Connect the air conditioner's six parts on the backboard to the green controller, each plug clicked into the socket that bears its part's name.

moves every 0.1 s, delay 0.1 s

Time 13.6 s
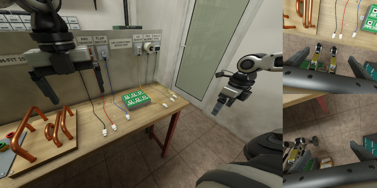C535 R594579330500600500588500547110e612498265 L454542307500600500588500548110e412487248 E472535

hold
B500500497
B500500490
B500500481
B500500471
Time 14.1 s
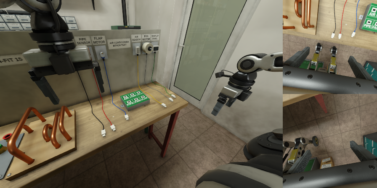C535 R594579330500600500588500547110e612498266 L454542307500600500588500548110e412487247 E472535

R501500499 L501500500 B500500461
B500500452
B500500445
B500500439
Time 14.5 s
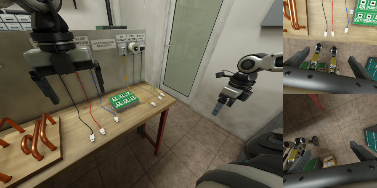C535 R594579330500600500588500547110e611498267 L454542307500600500588500548110e411487246 E472535

R501500500 B500500433
L501500501 B500500428
B500500424
B500500421
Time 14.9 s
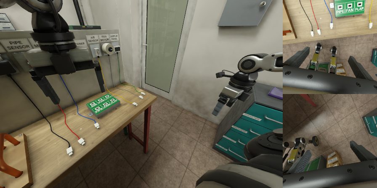C535 R594579330500600500588500547110e612498265 L454542307500600500588500548110e412487248 E472535

B500500420
B500500421
B500500423
B500500425
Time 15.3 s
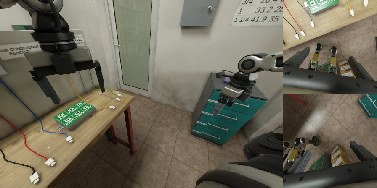C535 R594579330500600500588500547110e612498265 L454542307500600500588500548110e412487248 E472535

B500500428
B500500433
B500500439
L499500499 B500500446
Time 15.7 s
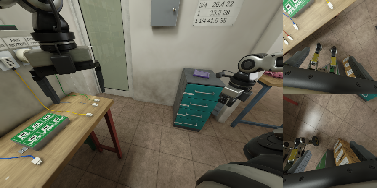C535 R594579330500600500588500547110e611498267 L454542307500600500588500548110e411487246 E472535

R499500500 B500500454
B500500463
B500500472
B500500482
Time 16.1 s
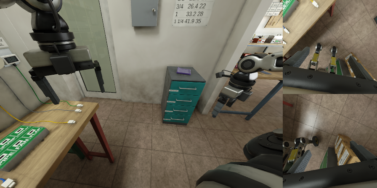C535 R594579330500600500588500547110e612498266 L454542307500600500588500548110e412487247 E472535

R499500501 L499500500 B500500491
hold
B500500499
B500500497
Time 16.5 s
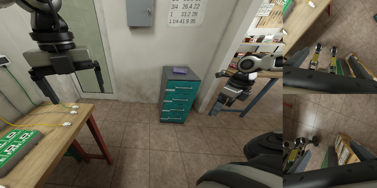C535 R594579330500600500588500548110e612498265 L454542307500600500588500548110e412487248 E472535

B500500495
B500500494
B500500492
B500500491
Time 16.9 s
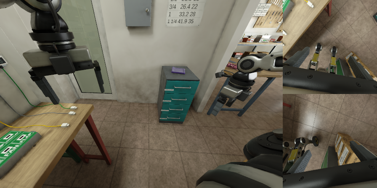C535 R594579330500600500588500547110e612498265 L454542307500600500588500548110e412487248 E472535

B500500490
B500500488
B500500487
B500500486
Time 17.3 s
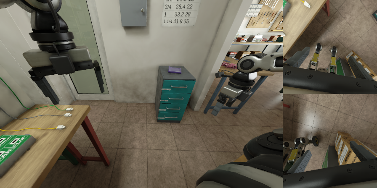C535 R594579330500600500588500547110e612498266 L454542307500600500588500548110e412487248 E472535

B500500486
B500500485
B500500484
B500500483
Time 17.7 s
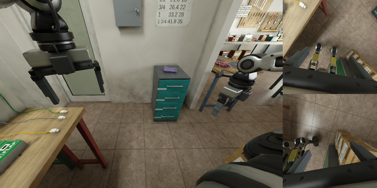C535 R594579330500600500588500547110e612498266 L454542307500600500588500548110e412487247 E472535

B500500483
B500500483
B500500483
B500500483
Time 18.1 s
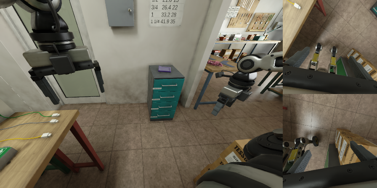C535 R594579330500600500588500547110e612498266 L454542307500600500588500548110e412487247 E472535

B500500483
B500500483
B500500483
B500500483
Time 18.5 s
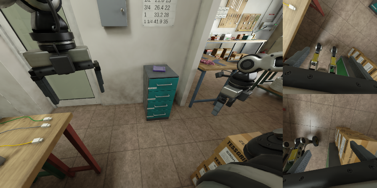C535 R594579330500600500588500547110e612498265 L454542307500600500588500548110e412487248 E472535

B500500484
B500500485
B500500486
B500500487
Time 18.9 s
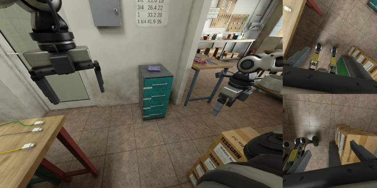C535 R594579330500600500588500547110e612498265 L454542307500600500588500548110e412487248 E472535

B500500489
B500500490
B500500490
B500500491
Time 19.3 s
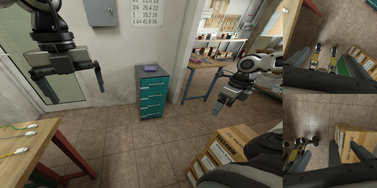C535 R594579330500600500588500547110e612498266 L454542307500600500588500548110e412487248 E472535

B500500493
B500500495
B500500497
B500500498
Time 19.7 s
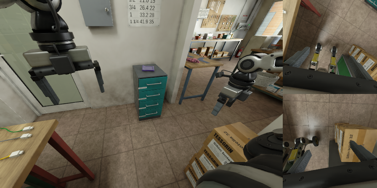C535 R594579330500600500588500547110e612498265 L454542307500600500588500548110e412487248 E472535

hold
hold
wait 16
B504500500
B513500500
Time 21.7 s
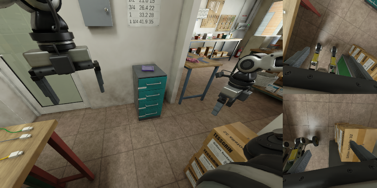C535 R594579330500600500588500547110e612498265 L454542307500600500588500548110e412487248 E472535

B526500501
B538500501
B549500501
B556500501
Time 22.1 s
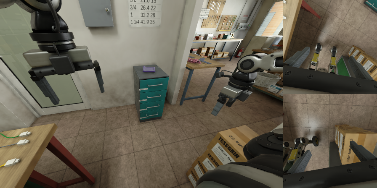C535 R594579330500600500588500548110e612498266 L454542307500600500588500548110e412487248 E472535

B561500501
B563500501
B562500501
B558500501
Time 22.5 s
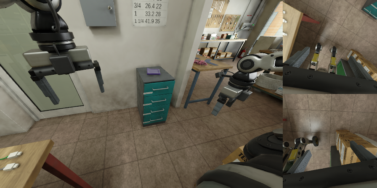C535 R594579330500600500588500547110e612498265 L454542307500600500588500548110e412487248 E472535

B551500501
B542500501
B531500501
B519500500
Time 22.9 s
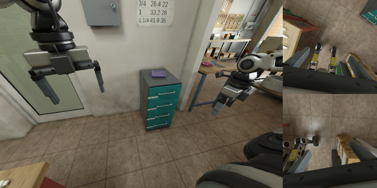C535 R594579330500600500588500547110e613498265 L454542307500600500588500548110e412487248 E472535

B507500501
B500500505
B499500511
B500500519
